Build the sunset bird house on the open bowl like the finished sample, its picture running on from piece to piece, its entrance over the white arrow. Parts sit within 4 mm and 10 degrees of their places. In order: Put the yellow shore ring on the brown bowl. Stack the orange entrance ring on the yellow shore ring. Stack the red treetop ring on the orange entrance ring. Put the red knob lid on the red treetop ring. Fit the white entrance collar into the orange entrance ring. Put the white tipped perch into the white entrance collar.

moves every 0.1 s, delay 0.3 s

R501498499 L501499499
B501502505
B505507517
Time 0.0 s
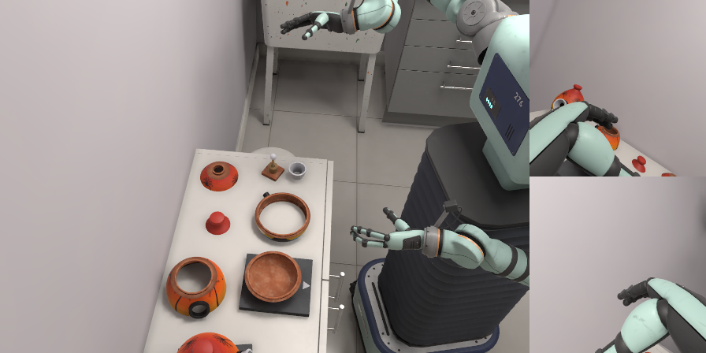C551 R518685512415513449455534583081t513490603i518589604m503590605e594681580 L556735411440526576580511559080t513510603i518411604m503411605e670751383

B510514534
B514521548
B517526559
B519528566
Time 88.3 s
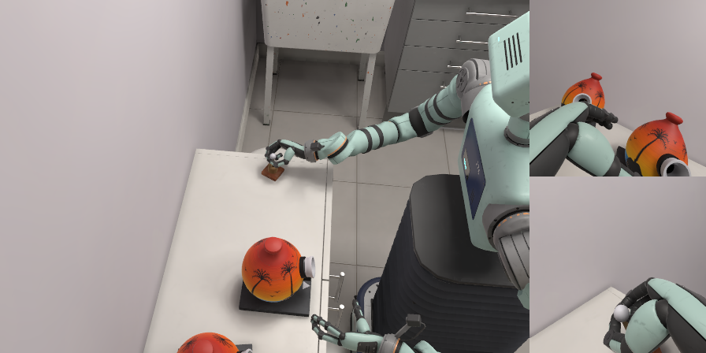C551 R501781493420537452449500586000t515533590i517541591m505537556e616772523 L535759369460526588592511538080t513510603i518411604m503411605e641747311

Rt500500499i500501499m500500502
Rt500495501i499507500m500499503
Rt500491501i498513500m500498504
Rt500490500i498514500
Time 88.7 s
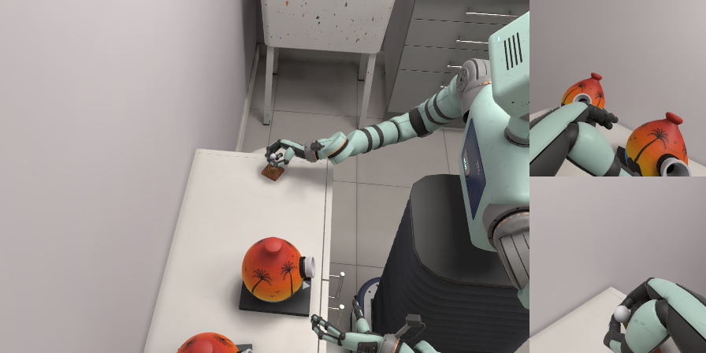C551 R502781493420537452449500586000t514533590i516542591m505537556e616772523 L535759369460526588592511538080t513510603i518411604m503411605e641747311

Rm500500502
Ri499504500m500502502
Rt500499500
hold
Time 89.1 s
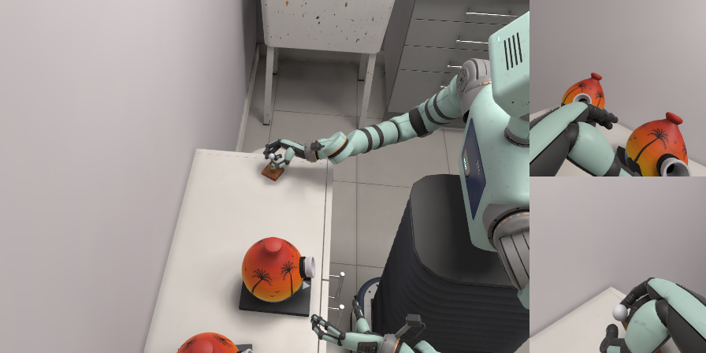C551 R502781493420537452449500586008t514524591i515555591m506535560e616772523 L535759369460526588592511538080t513510603i518411604m503411605e641747311

R502501502
R504503504
R505504505
R506504505
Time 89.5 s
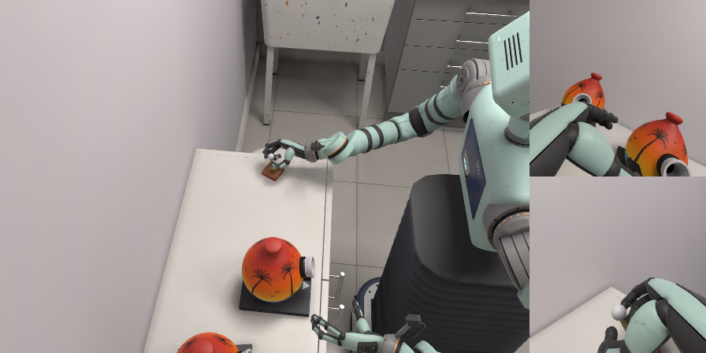C551 R502781493420537452449500586012t514522590i514557591m506537562e616772523 L535759369460526588592511538080t513510603i518411604m503411605e641747311

R505503504
hold
hold
hold
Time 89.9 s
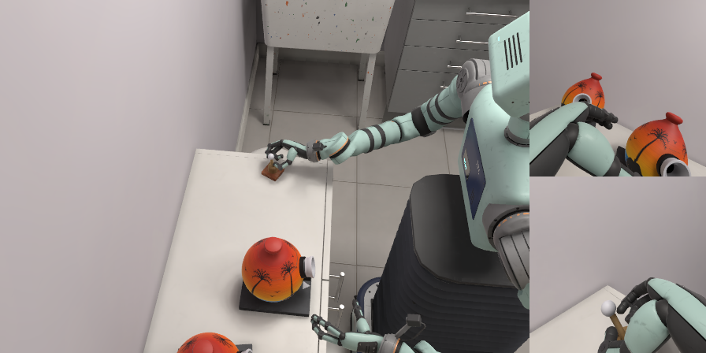C551 R504783494420537452449500586012t514522590i514557591m506537562e618772523 L535759369460526588592511538080t513510603i518411604m503411605e641747311

hold
R499498500501499497500
R498498500501499494500
R498498500501500494500
R499498500501500495500
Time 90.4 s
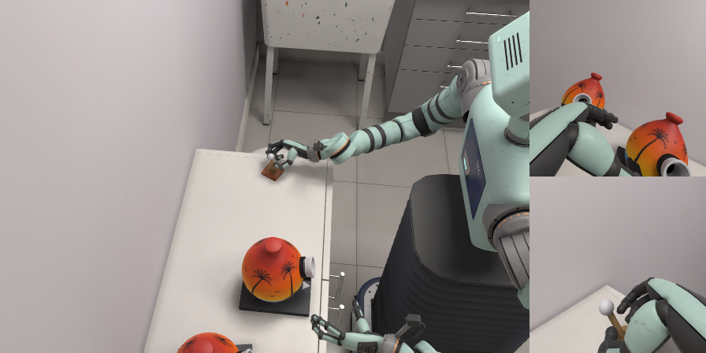C551 R504784495421538452449500586012t514522590i514557591m506537562e618772524 L535759369460526588592511538080t513510603i518411604m503411605e641747311

hold
hold
hold
Rt501505500i501495500
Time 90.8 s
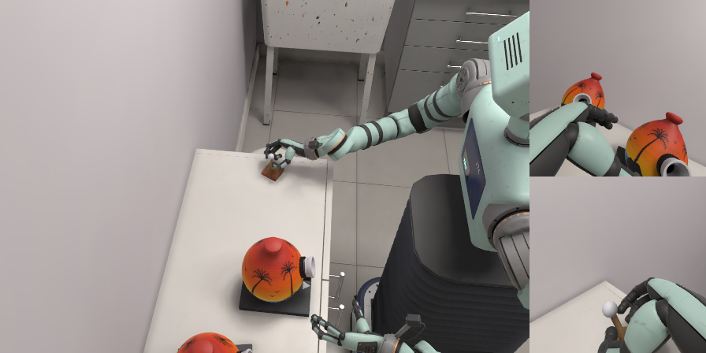C551 R503783494424545452448503585012t514522590i514557591m506537562e615771525 L535759369460526588592511538080t513510603i518411604m503411605e641747311

hold
hold
Rt500502500i500495500
Ri500495500
Rt499501500
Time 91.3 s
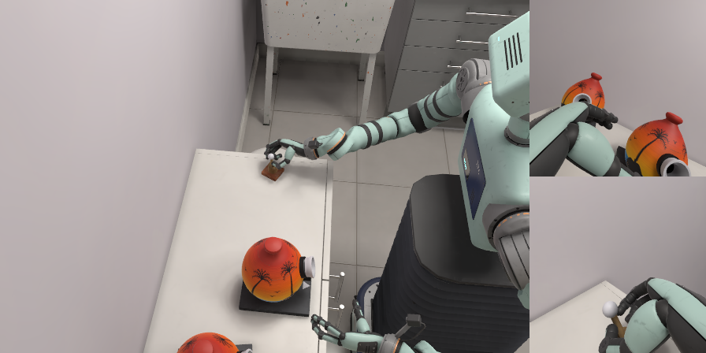C551 R503783494424545452448503585006t515526590i515553591m506537562e615771526 L535759369460526588592511538080t513510603i518411604m503411605e641747311

Rt500502500i501495500
Rt500503500i501495500
Rt500504500
Rt500500499i500500499
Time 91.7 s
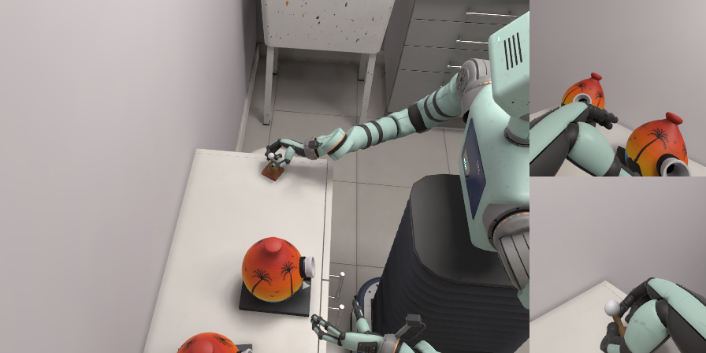C551 R503783494424545452448503585002t515528590i515548591m506537562e615771526 L535759369460526588592511538080t513510603i518411604m503411605e641747311

Rt500503498i500497498m500500499
Rt501504498i501496498m500500497
hold
Rm500500497
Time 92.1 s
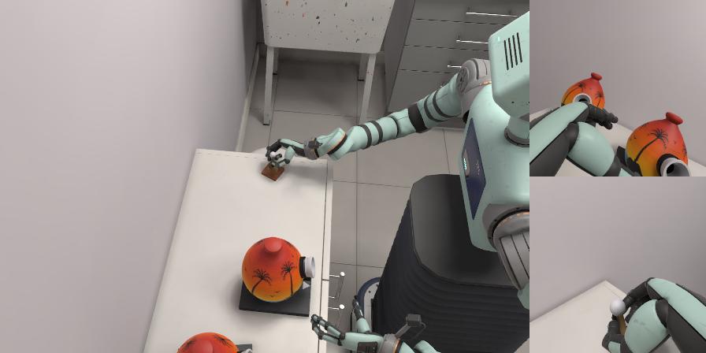C551 R503783494424545452448503585000t515530590i516545591m506537562e615771526 L535759369460526588592511538080t513510603i518411604m503411605e641747311

Rt500502500m500500497
hold
Rm500500497
Rt500501500i500499500m500500499
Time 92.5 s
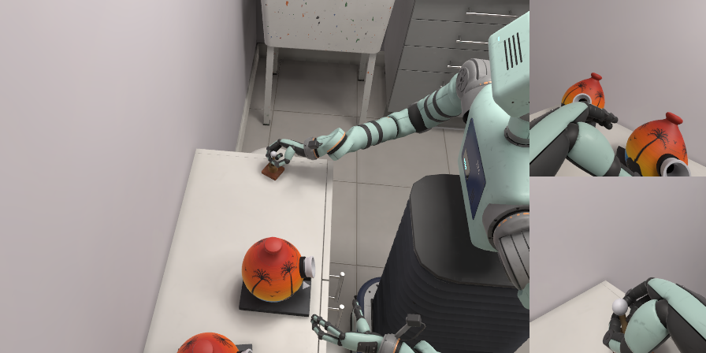C551 R503783494424545452448503585000t515532589i517542590m506537559e615771526 L535759369460526588592511538080t513510603i518411604m503411605e641747311

Rt500495501i499506501m500500502
Rt499490501i498513501m500500505
Rt499488502i498516501m500500506
Ri498512500
Rt500495500
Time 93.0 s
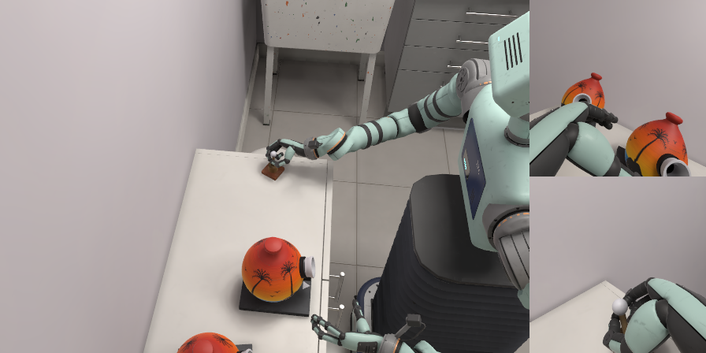C551 R503783494424545452448503585000t515531590i517544591m506537557e615771526 L535759369460526588592511538080t513510603i518411604m503411605e641747311

Rt500498499i499502500
hold
R503498502
R507497504499500503500
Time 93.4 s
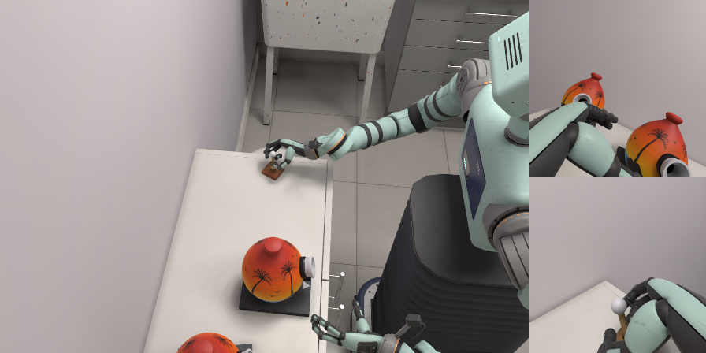C551 R503783494424545452448503585015t514520591i514559591m506537562e615771526 L535759369460526588592511538080t513510603i518411604m503411605e641747311

R510497506499500505500
R511496507499501506500
R509497506499501505500e512501502
R505498503499500503500
hold
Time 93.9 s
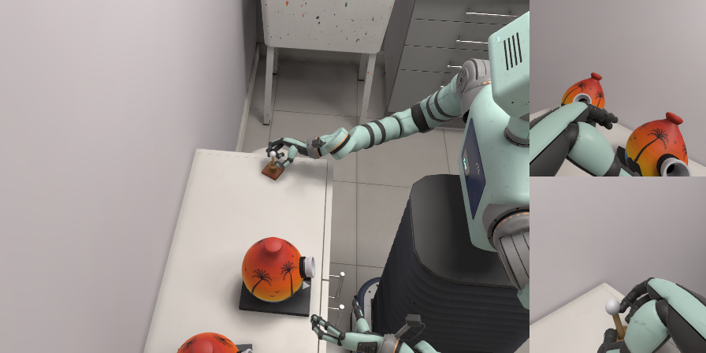C551 R505783496423542452448502585015t514520591i514559592m506537562e618771526 L535759369460526588592511538080t513510603i518411604m503411605e641747311

hold
hold
Rt500498503i499503504
Rt500490510i498512511
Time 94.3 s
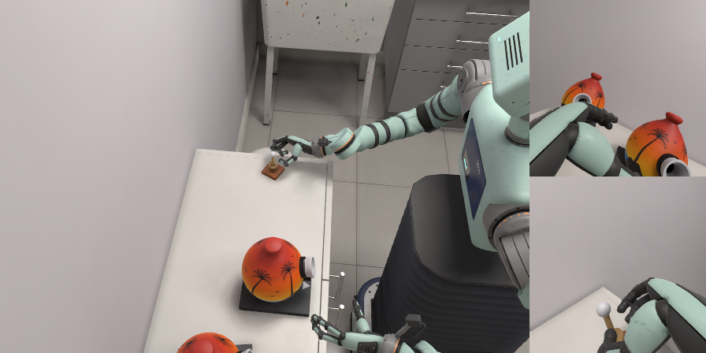C551 R507782497421538452449500586015t514520591i514559592m506537562e622771527 L535759369460526588592511538080t513510603i518411604m503411605e641747311

Rt501478514i498523513
Rt501473510i500523508
Rt499478503i501518501
hold
hold
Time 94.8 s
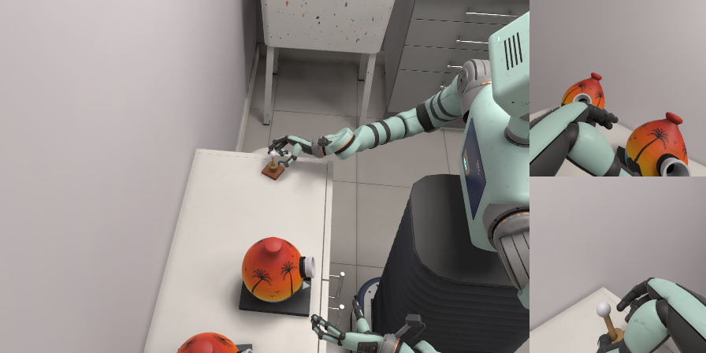C551 R507782497421538452449500586030t514511600i512571603m506537562e622771527 L535759369460526588592511538080t513510603i518411604m503411605e641747311

hold
R500498500497501499500t499506501i500497501
R499498500494501498500t499511501i500492501
R499498500494502497500t499513501i500489501
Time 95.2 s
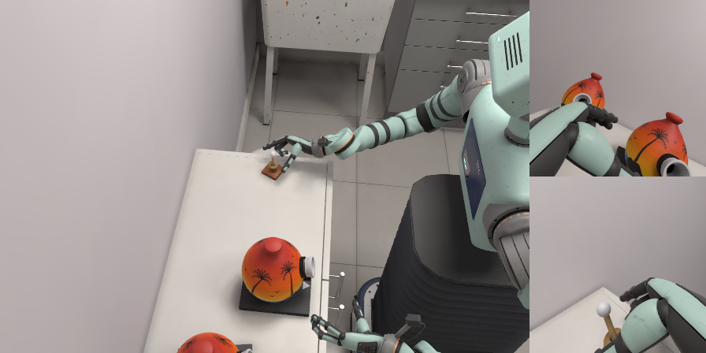C551 R507782497421538452448500586061t514490603i513589604m506537562e622771527 L535759369460526588592511538080t513510603i518411604m503411605e641747311

R499498500494502497500t500512500i500488500
Rt500511500i500487500
Rt500512500i500487500
Rt500514500i500487500
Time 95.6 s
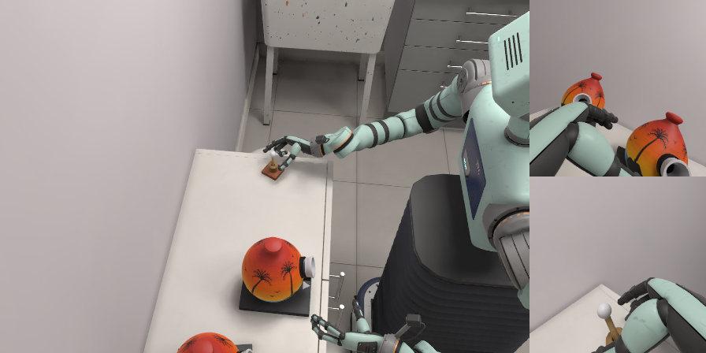C551 R506782497421536451451509587045t513501605i513580605m506537562e621771526 L535759369460526588592511538080t513510603i518411604m503411605e641747311

Rt500512500i500488500
Rt500509500i500488500
Rt500508500i500496500
Rt500503500i500496500
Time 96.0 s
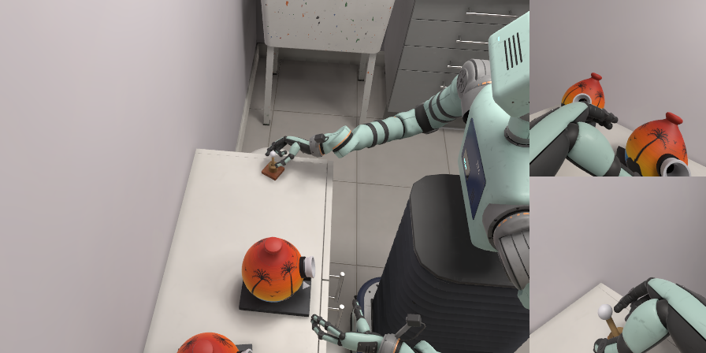C551 R506782497421536451451511586023t513515605i513564605m506537562e620772526 L535759369460526588592511538080t513510603i518411604m503411605e641747311

Ri500499500
Rt501509497i502489497m500500499
Rt500502500i500499500m499500500
Rt500504500i500497500
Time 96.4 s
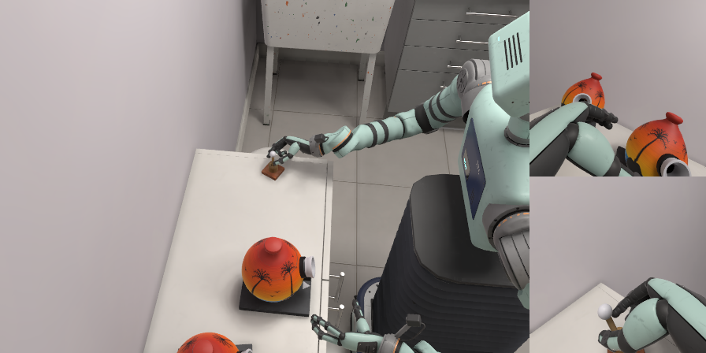C551 R506782497421536451451511586011t513523605i513557605m506537562e620772526 L535759369460526588592511538080t513510603i518411604m503411605e641747311

Rm500500501
Rt500503501i500498501
Rt500504500i500497500
Rt500505500i500496500
Rt499506500i500495500
